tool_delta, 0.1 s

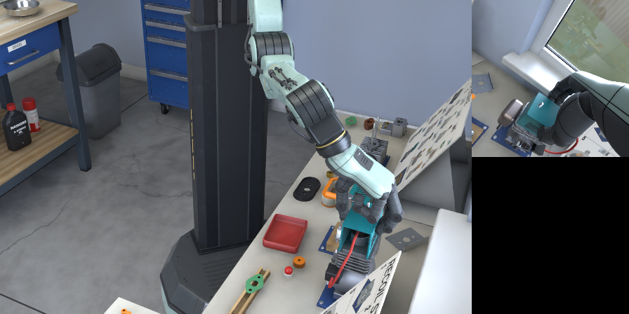R 252 683 863, 0 100 0, 90 0 -44, 52, tips 20 20 149, 31 91 150, 9 91 150, -13 48 73. Camera 887, 0 53 85, 100 0 0

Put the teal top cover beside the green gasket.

R500500498500500500485t501519497i499490498m500489497r500501497
